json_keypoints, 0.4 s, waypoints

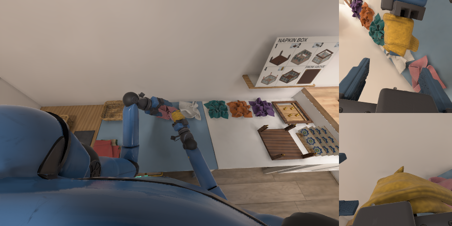R 529 98 1037, 82 57 0, 47 -67 -58, 8. L 499 156 1097, 42 -59 -69, -39 56 -73, 85. Base. Camera 99 19 1690, 54 15 -83, 27 -96 0
{"right": {"points": [430.3, 29.7, 1037.2, 522.1, 107.8, 1045.4, 535.2, 89.1, 1029.2]}, "left": {"points": [448.6, 227.8, 1179.4, 478.2, 185.9, 1058.9, 519.7, 127.0, 1135.4]}, "base": [0.0, 0.0, 0.000]}

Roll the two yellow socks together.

{"right": {"points": [434.2, 31.2, 1022.4, 528.6, 105.7, 1028.2, 537.9, 92.2, 1016.6]}, "left": {"points": [463.4, 221.3, 1172.8, 486.5, 186.8, 1047.5, 529.7, 118.8, 1122.5]}}
